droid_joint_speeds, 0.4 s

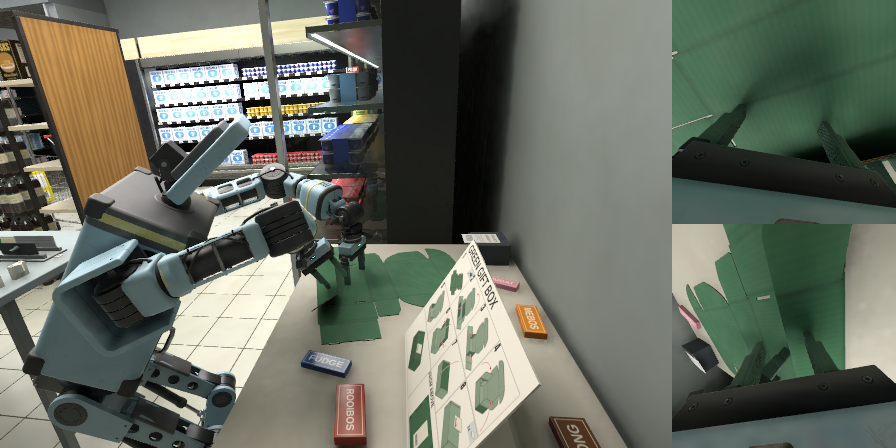R joints 142 6 -112 104 -110 76 21, 537 13 57, 56 -7 -83, -82 11 -56, 54. L joints 137 15 -118 71 -69 71 -169, 617 99 15, 2 -2 -100, -63 -77 0, 100. Torso joints 310. Base. Camera 386 -962 604, 16 92 -35, 98 -20 -7

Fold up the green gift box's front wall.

[0.05, 0.01, 0.04, 0.04, 0.06, 0.05, -0.01, 0.50, -0.03, -0.01, -0.01, -0.01, -0.01, -0.02, 0.00, 0.09, 0.001, 0.000, 0.000, 0.000]
